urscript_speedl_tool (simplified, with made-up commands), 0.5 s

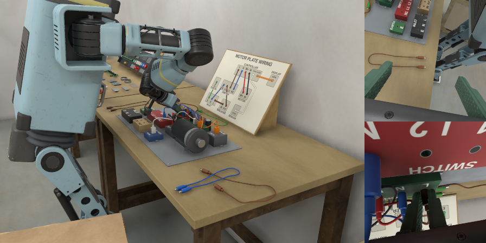R -15 472 1388, 56 67 49, -66 1 75, 10. L -398 268 1643, 32 71 -62, -88 -1 -47, 99. Base. Camera 518, 0 35 94, 100 0 0

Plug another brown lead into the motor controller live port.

right: speedl(in_tool([0.001, 0.002, -0.002, -0.02, 0.03, 0.00]), a=5)
right: rq_move(206)
left: speedl(in_tool([0.000, 0.000, 0.000, 0.00, 0.00, 0.00]), a=5)
left: rq_move(25)
set_base([0.000, 0.000, 0.000])
